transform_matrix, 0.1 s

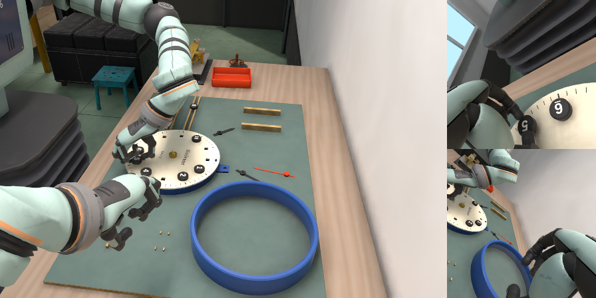R 490 -310 172, 15 27 -95, 45 84 31, 17, tips 14 18 90, 14 60 92, 5 37 62. L 377 -38 39, 1 2 -100, 89 45 2, 10, tips 14 -23 91, 15 -54 92, 5 -38 53. Base. Camera 622 -597 520, -8 79 -60, 99 12 3
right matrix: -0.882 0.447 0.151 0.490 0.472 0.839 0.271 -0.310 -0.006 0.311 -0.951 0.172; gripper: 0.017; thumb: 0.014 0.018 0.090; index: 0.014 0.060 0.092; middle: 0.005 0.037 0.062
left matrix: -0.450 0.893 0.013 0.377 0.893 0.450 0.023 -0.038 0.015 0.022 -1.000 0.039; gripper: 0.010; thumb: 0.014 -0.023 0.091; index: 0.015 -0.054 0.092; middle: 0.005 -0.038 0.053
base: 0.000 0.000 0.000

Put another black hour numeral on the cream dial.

right matrix: -0.882 0.447 0.151 0.490 0.472 0.839 0.270 -0.310 -0.006 0.310 -0.951 0.172; thumb: 0.013 0.018 0.090; index: 0.013 0.060 0.092
left matrix: -0.451 0.893 0.013 0.377 0.893 0.450 0.023 -0.038 0.015 0.022 -1.000 0.036; gripper: 0.000; thumb: 0.015 -0.034 0.086; index: 0.016 -0.044 0.087
